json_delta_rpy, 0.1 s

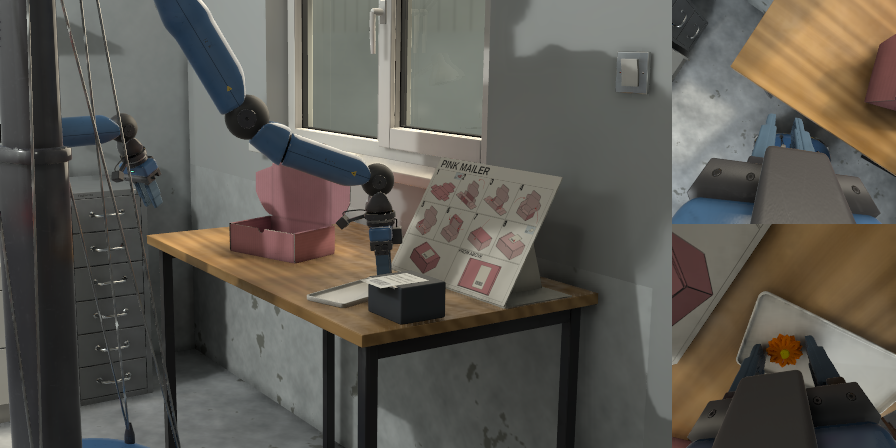R 386 -578 779, 4 -8 -100, -86 -51 0, 59. L 381 160 886, 43 1 -90, 0 -100 0, 24. Base. Camera -1459 -1775 1312, 80 58 -18, 59 -81 0

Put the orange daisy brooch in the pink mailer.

{"right": {"position": {"x": 0.0, "y": 0.0, "z": 0.8}, "grip": 0.20}}
